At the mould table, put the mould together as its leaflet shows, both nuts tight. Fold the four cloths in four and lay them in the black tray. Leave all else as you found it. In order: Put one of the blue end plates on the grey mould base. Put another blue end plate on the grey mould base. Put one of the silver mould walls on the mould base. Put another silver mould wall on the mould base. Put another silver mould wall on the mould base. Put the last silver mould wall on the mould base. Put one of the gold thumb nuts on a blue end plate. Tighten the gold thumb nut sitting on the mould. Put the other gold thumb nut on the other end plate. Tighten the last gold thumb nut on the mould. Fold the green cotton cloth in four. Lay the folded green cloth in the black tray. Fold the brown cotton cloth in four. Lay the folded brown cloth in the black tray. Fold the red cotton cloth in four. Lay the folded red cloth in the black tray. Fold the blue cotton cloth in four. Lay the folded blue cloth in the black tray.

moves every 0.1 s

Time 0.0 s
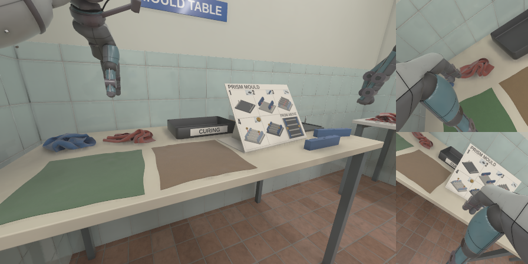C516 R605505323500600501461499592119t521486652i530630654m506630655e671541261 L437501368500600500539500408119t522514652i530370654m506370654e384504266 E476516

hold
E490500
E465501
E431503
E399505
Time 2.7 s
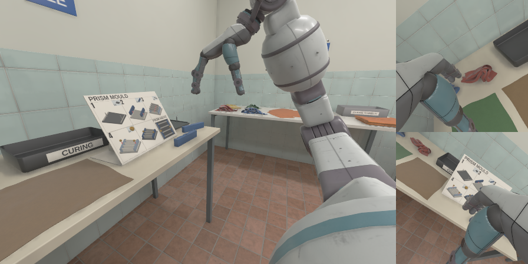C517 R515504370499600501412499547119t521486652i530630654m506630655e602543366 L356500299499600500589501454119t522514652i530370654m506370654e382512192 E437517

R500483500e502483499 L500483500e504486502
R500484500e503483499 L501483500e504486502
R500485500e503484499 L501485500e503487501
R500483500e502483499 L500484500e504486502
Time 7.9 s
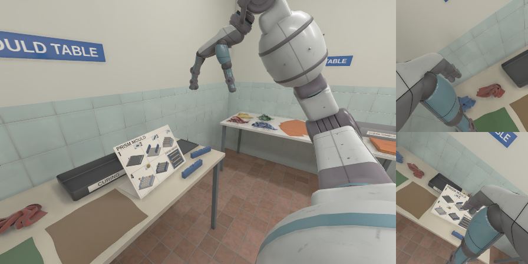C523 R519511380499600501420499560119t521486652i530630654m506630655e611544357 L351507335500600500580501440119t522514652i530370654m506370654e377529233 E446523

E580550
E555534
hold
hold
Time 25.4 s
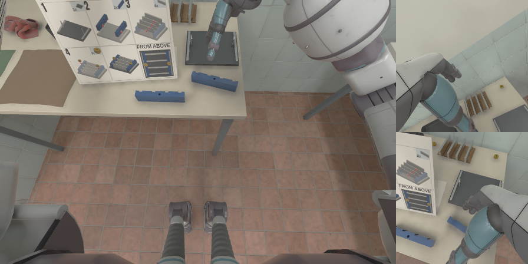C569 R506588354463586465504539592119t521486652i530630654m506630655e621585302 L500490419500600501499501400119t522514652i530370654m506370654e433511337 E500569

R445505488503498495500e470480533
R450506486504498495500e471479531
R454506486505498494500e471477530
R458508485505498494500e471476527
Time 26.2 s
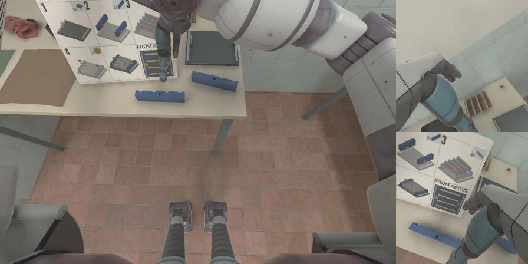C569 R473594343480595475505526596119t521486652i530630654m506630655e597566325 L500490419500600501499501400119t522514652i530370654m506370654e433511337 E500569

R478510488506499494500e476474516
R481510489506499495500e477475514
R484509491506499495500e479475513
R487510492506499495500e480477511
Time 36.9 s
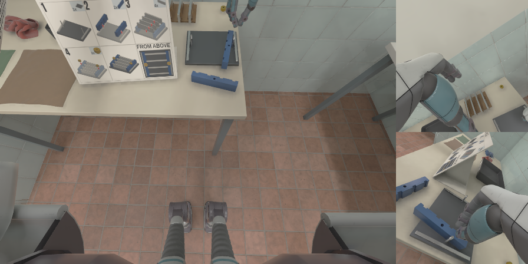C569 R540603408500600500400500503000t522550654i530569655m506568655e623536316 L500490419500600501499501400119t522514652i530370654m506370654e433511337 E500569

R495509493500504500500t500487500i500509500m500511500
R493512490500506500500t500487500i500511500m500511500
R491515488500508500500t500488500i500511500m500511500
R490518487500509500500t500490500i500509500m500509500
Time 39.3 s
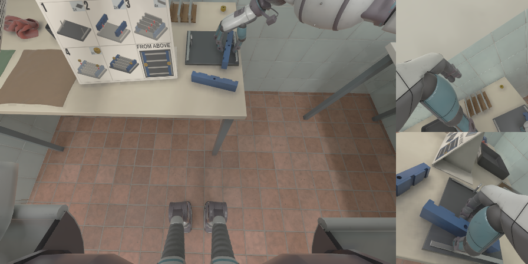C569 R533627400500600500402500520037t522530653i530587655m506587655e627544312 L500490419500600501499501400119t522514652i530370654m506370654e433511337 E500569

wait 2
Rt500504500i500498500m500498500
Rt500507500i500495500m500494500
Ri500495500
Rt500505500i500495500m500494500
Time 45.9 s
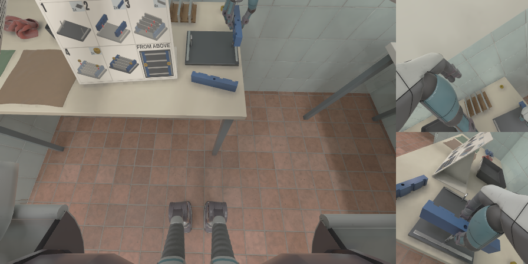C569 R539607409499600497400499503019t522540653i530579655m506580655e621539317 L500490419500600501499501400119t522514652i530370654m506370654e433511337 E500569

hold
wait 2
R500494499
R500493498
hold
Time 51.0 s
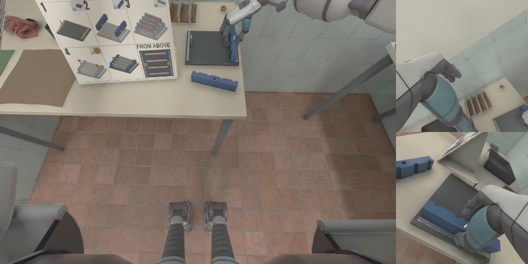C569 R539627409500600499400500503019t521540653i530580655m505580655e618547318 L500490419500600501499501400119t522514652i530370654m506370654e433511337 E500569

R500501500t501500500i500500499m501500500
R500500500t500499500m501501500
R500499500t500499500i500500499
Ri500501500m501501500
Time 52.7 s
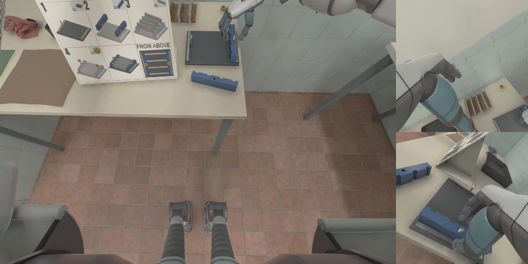C569 R539619409500600499400500503043t521526653i530589654m506590654e620544317 L500490419500600501499501400119t522514652i530370654m506370654e433511337 E500569

R497469493500496500500e503484500
R494480487499491500500e501492500
R492489482500486500500e500497501
R490497477500483500500m500499500e498500502
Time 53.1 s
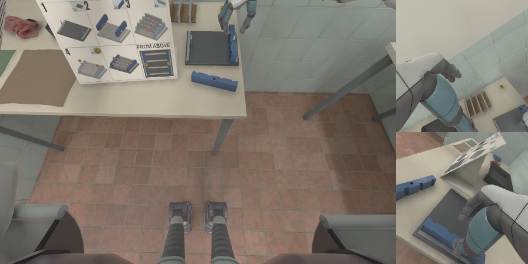C569 R537610405500600499400500491043t521526653i530589654m506590654e621540317 L500490419500600501499501400119t522514652i530370654m506370654e433511337 E500569

R490500475499482500500e498501501
R489499475499482500500e496501502
R489501474499481500500e496502502
R489500475500481500500e496501502
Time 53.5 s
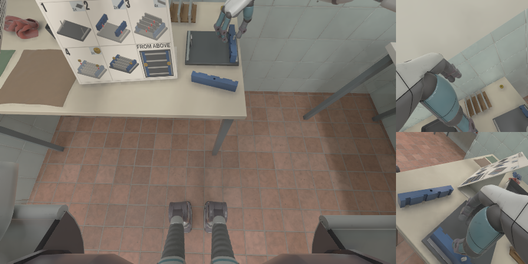C569 R532609394500600500406500466042t521526653i530589654m506589654e620540318 L500490419500600501499501400119t522514652i530370654m506370654e433511337 E500569

R489502474499482500500e495501503
R489501475499482500500e495501503
R489501474499482500500e494501504
R489501474499481500500e494501504
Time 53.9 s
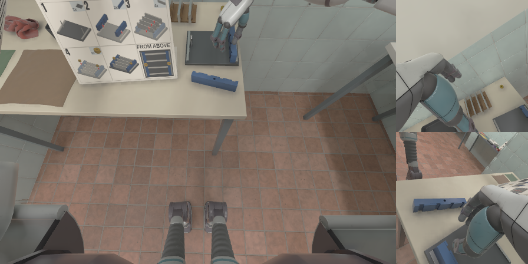C569 R528610384500600500417500444042t521526653i530589654m506589654e619541319 L500490419500600501499501400119t522514652i530370654m506370654e433511337 E500569

R489500475500481500500e493500505
R488501475500482500500e493500505
R489500475499482500500e492500505
R489500474499482500500e492500505
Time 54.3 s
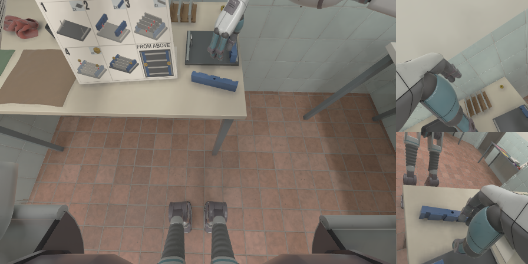C569 R524610374500600500434500425042t521526653i530589654m506589654e616540320 L500490418500600501499501400119t522514652i530370654m506370654e433511337 E500569

R489500474499482500500e492500505
R489501475500482500500e492500505
R490500477500483500500e491500505 L500500500
R491500480500485500500e492499505
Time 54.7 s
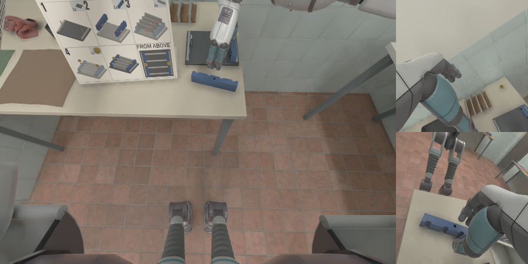C569 R519610364500600501455500411042t521526653i530589654m506589654e614541322 L500490419500600501499501400119t522514652i530370654m506370654e433511337 E500569

R492500483499488500500
R494501485499490499500
R495499489500492500500
R497500492500495500500
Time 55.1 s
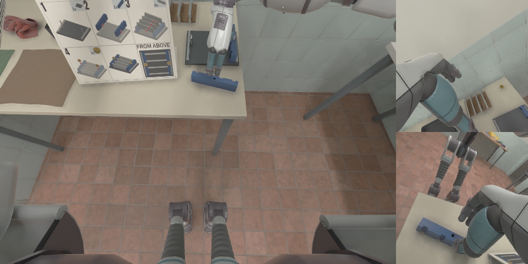C569 R517610358500600500469500405042t521526653i530589654m506589654e611540323 L500489418500600501499501400119t522514652i530370654m506370654e433511337 E500569

hold
R500500500499499500500
hold
hold
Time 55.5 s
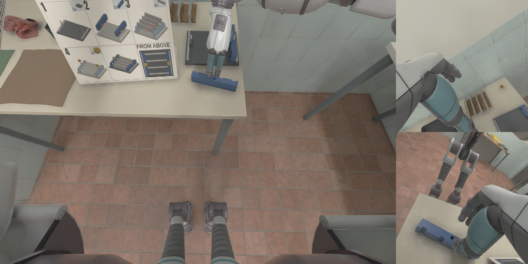C569 R516610357500600500472500404042t521526653i530589654m506589654e611541324 L500489418500600501499501400119t522514652i530370654m506370654e433511337 E500569

R500500500
hold
R500501500
hold
hold
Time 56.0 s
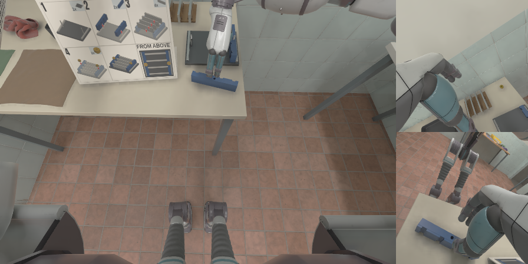C569 R516610357500600500471500404042t521526653i530589654m506589654e611541324 L500489418500600501499501400119t522514652i530370654m506370654e433511337 E500569

hold
R500505500
R500510500
R500515500
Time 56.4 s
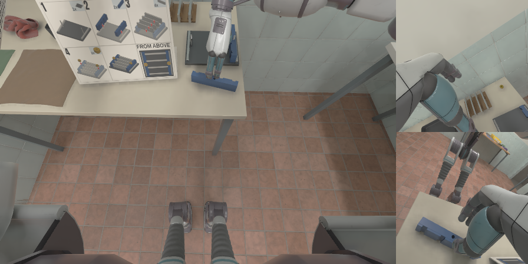C569 R516613357500600500471499404042t521526653i530589654m506589654e611542324 L500490418500600501499501400119t522514652i530370654m506370654e433511337 E500569

R500518501e497505501
R500521501
R500522501
R500521500
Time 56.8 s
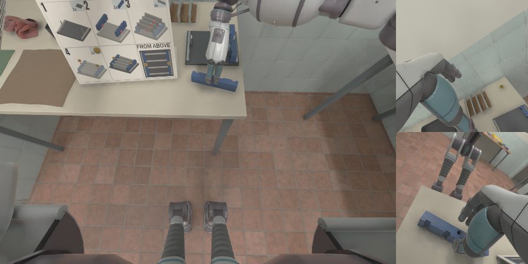C569 R516621357500600499471499404042t521526653i530589654m506589654e610545324 L500490419500600501499501400119t522514652i530370654m506370654e433511337 E500569

R500519500
R500516501
R500514500
R500512500
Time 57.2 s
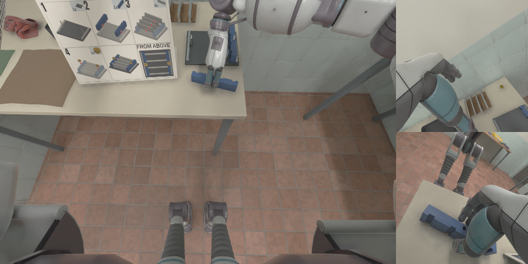C569 R516628357500600499471499404042t521526653i530589654m506589654e609549324 L500490419500600501499501400119t522514652i530370654m506370654e433511337 E500569

R500509500e498501501
R500505500
hold
hold
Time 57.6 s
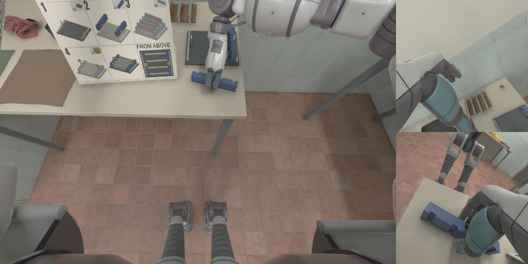C569 R516630357500600500471499404042t521526653i530589654m506589654e608550324 L500490419500600501499501400119t522514652i530370654m506370654e433511337 E500569

hold
Rt500501500i500499500m500498500
Rt500504500i500496500m500495500
hold
Rt500504500i500496500m500495500
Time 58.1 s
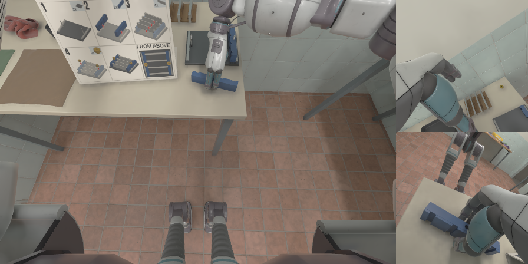C569 R516630357500600500471500404035t521530653i530585654m506585654e608550324 L500490419500600501499501400119t522514652i530370654m506370654e433511337 E500569

Rt500503500i500496500m500495500
Rt500503500i500496500m500495500
Rt500503500i500496500m499495500
Rt500504500i500496500m499495500
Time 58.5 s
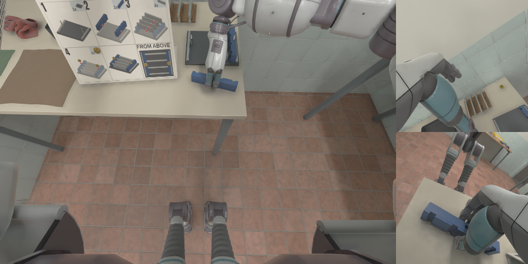C569 R516630357500600500471500404027t521533653i530581654m506580655e608550324 L500490419500600501499501400119t522514652i530370654m506370654e433511337 E500569

Rt500504500i500496500m499500500
R500500501t500504500i500495500m500501499
Rt500504500i501500500
Rt500503499i500497499m501496499
Rt501513496i499490496m501492498
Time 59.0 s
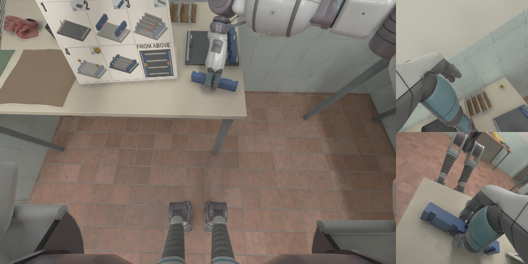C569 R516630357500600500471499404022t522537653i530579655m506580654e608550324 L500490419500600501499501400119t522514652i530370654m506370654e433511337 E500569

Rt502522493i499483494m501489497
Rt502524492i499482494m500489496
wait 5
R500498501
R500495501
R500492501
R499489501
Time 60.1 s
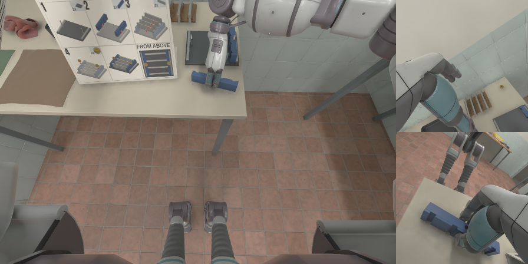C569 R517629357500600499471499404019t522538653i529577654m505578654e608550323 L500490418500600501499501400119t522514652i530370654m506370654e433511337 E500569

R499487500
R499486499
R500483498
R500485499
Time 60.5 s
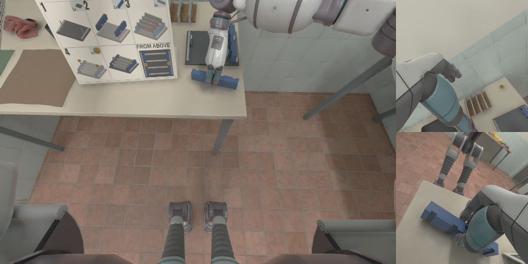C569 R516626357500600500471500404019t522538653i529577654m505577654e609548323 L500490418500600501499501400119t522514652i530370654m506370654e433511337 E500569

R500488499
R500492499
hold
hold
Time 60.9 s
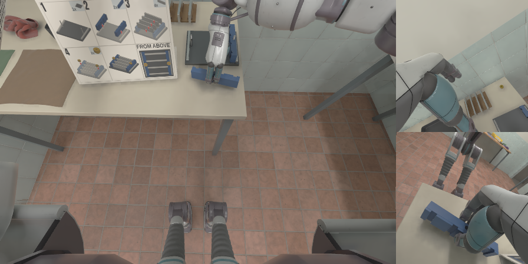C569 R516623357500600500471499404019t522538653i529577654m505577654e609547323 L500490418500600501499501400119t522514652i530370654m506370654e433511337 E500569

hold
R499491500
R499485500
R500479500e501488501
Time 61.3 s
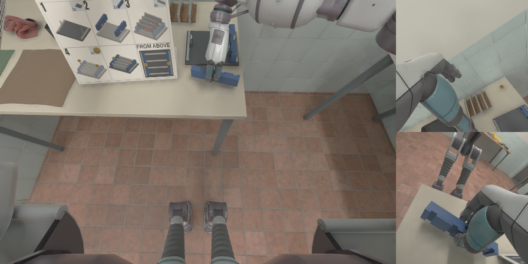C569 R516621357500600500471499404019t522538653i529577654m505577654e609547323 L500490418500600501499501400119t522514652i530370654m506370654e433511337 E500569

R500476499e502487500
R500474499e502487500
R500473499e501488501
R500475501e501488501
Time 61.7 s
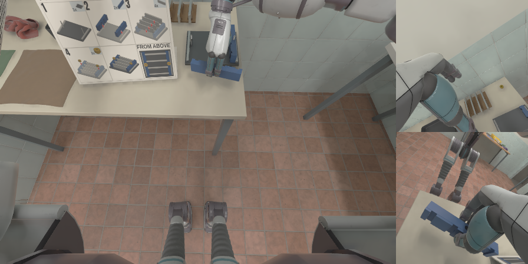C569 R516612358500600500471499404019t522538653i529577654m505577654e610542324 L500490419500600501499501400119t522514652i530370654m506370654e433511337 E500569

R498477503e499490502
R497482506500504500500m501492497e498493502
R496486508500507500500e499495501
R495489510501509500500e500496500
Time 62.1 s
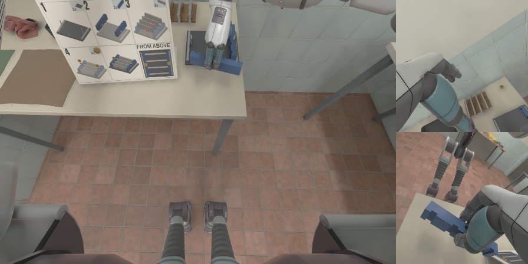C569 R515607360500600499466499406019t522538653i529577654m506578655e610540324 L500490419500600501499501400119t522514652i530370654m506370654e433511337 E500569

R494493511501510501500e499498501
R494495512500510501500e498499501
R494496513500510501500e497499502
R493495514501510501500e497499502
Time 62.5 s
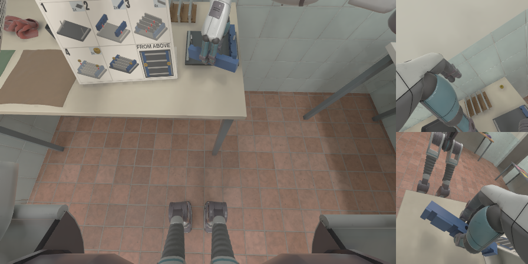C569 R513607366499600500453499412019t522538653i529577654m506578655e609540324 L500490419500600501499501400119t522514652i530370654m506370654e433511337 E500569

R493496513501510501500e497500502
R493495513501510501500e498499501
R494494512501509501500e498498501
R494495512501509500500e498499501
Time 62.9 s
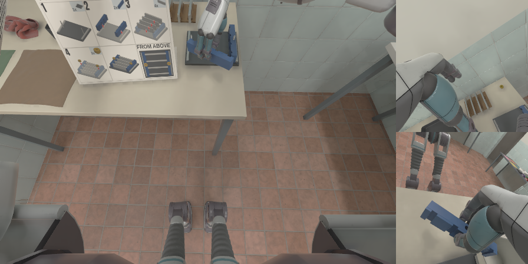C569 R510607371498600500442499419019t522538653i529577654m506578655e608540325 L500490419500600501499501400119t522514652i530370654m506370654e433511337 E500569

R494495513500510500500e498499501
R494495513500510501500e499499501
R494495513501510501500e499499501
R494495513501510501500e498499501
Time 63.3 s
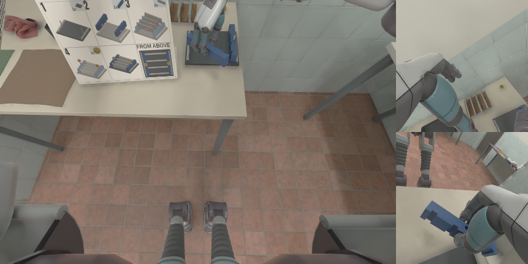C569 R507607377498600500431499428019t522538653i529577654m506578655e606540325 L500490419500600501499501400119t522514652i530370654m506370654e433511337 E500569

R493494513501510501500e498498501
R493494513501510501500e498498501
R493495512501509500500e498499501
R494495513501509501500e498498501
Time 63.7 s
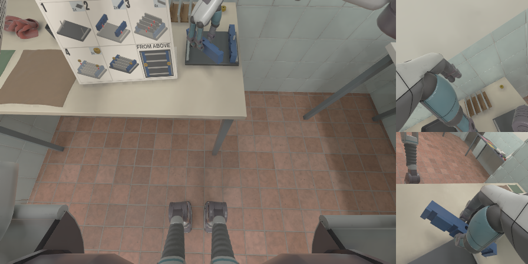C569 R505606382498600501422499438019t522538653i529577654m506578655e605541326 L500490419500600501499501400119t522514652i530370654m506370654e433511337 E500569

R494495513501510501500e499499501
R494495513501510501500e499498501
R493495512501510501500e498498502
R494494512501510501500e498497502
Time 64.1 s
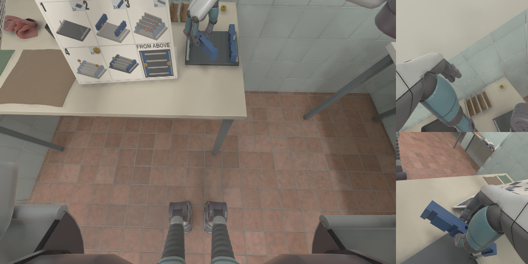C569 R502606388497600502414498449019t522538653i529577654m506578655e604540327 L500490418500600501499501400119t522514652i530370654m506370654e433511337 E500569

R494494512501510500500e498498501
R494494513501510500500e497498501
R493495513501509501500e496498502
R494496513501509501500e497497502
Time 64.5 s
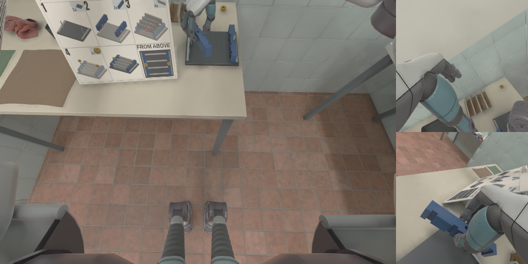C569 R499606394497600502408498461019t522538653i529577654m506578655e602540328 L500490419500600501499501400119t522514652i530370654m506370654e433511337 E500569

R494496512500510501500e497498502
R494494513501510501500e499497501
R493493512501510501500e497496502
R494495512501510500500t501524492i501484495e497497502
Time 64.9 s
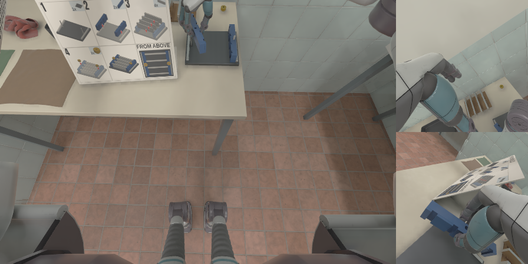C569 R497606399497600502403497474019t522538653i529577654m506578655e601540328 L500490419500600500499500400119t522514652i530370654m506370654e433511337 E500569

R494494513501510500500e496496502
R494495512501510501500e497496502
R493495512501510501500e497496502
R494495511501509501500e496496503
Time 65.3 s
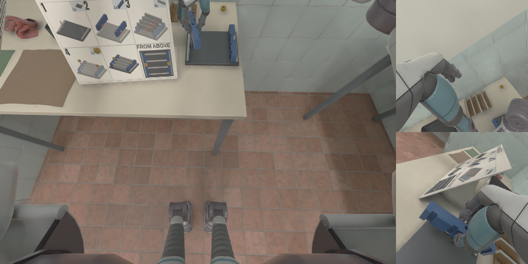C569 R494606404497600503401497488019t522538653i531577655m506578655e599539329 L500490419500600501499501400119t522514652i530370654m506370654e433511337 E500569

R495495510501508500500e497496502
R495494509501507500500e497496501
R496494508501506501500e498497501
R497495506501505501500e499496501
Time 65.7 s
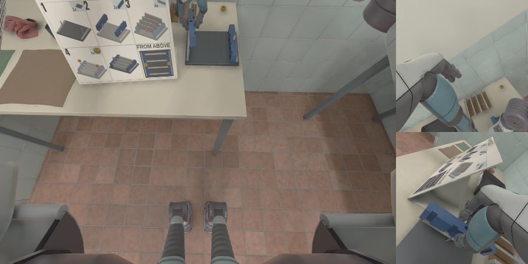C569 R492606409496600504400496497019t522538653i531577655m506578655e597539330 L500490419500600501499501400119t522514652i530370654m506370654e433511337 E500569

R499495504501504500500e499496501
Re500497500
hold
R500495498
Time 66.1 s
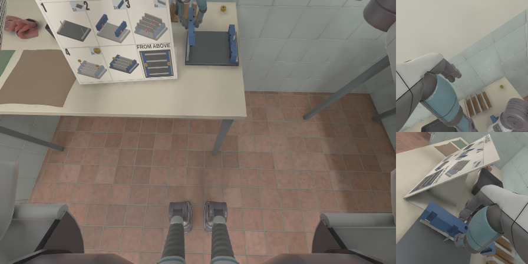C569 R492606409497600504400497500019t522538653i531577655m506578655e597538330 L500490419500600501499501400119t522514652i530370654m506370654e433511337 E500569

hold
hold
R500495499
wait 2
R500494498
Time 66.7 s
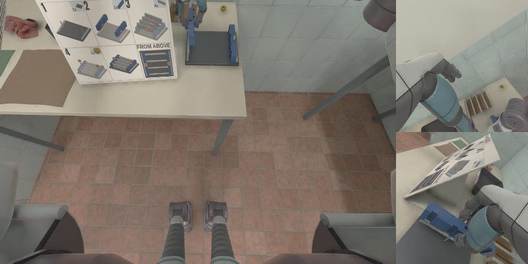C569 R492606410497600505400497500019t522538653i531577655m506578655e597538330 L500490419500600501499501400119t522514652i530370654m506370654e433511337 E500569

hold
Rt503524491m500491496
hold
hold
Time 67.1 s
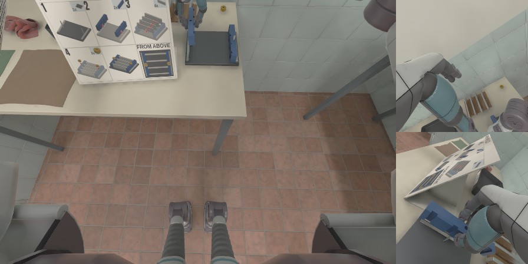C569 R492606409497600505400497500019t522538653i531577655m506578655e597538330 L500490419500600501499501400119t522514652i530370654m506370654e433511337 E500569

R500496499
R500497499501501500500
R499498498502501500500
R500498498503501501500
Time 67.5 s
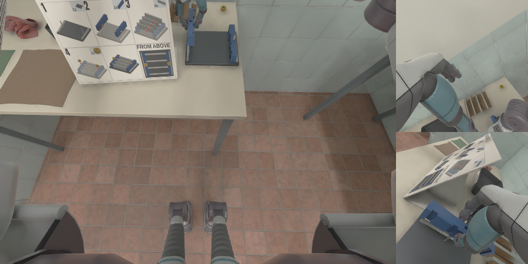C569 R492607409497600506400497501019t522538652i531577655m506578655e598539330 L500490419500600501499501400119t522514652i530370654m506370654e433511337 E500569

R500499498503502501500
R500499498503502500500
R499499497503501500500e504497499
R500498498503501500500e505497498
